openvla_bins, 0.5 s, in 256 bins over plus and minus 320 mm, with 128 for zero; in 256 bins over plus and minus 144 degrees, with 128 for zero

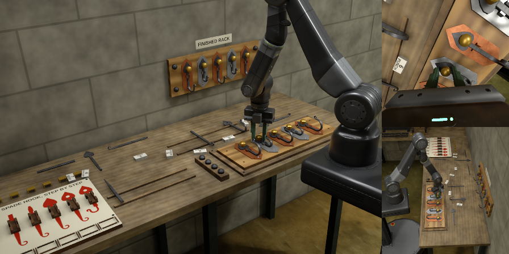R 269 37 1572, 5 90 44, 91 14 -38, 32. Base. Camera 1572, -5 -90 -43

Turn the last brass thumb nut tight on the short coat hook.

128 128 128 126 82 106 49 128 128 128
